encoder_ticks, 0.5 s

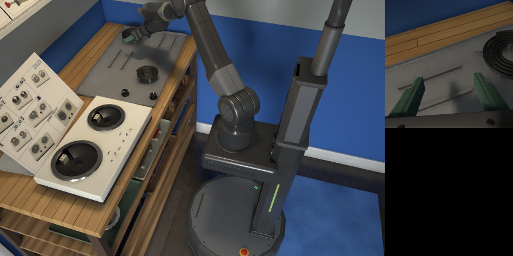R joints 39 54 58 57 29 114, 715 -440 129, 80 -12 -58, -21 -97 -8, 67. Torso joints 487. Base. Camera 3 861 1016, 19 -65 -74, -96 -28 0
2487,2667,2704,2701,2378,3345,67,487,0,0,2048

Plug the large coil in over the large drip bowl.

2550,2782,2482,2648,2495,3332,67,487,0,0,2048
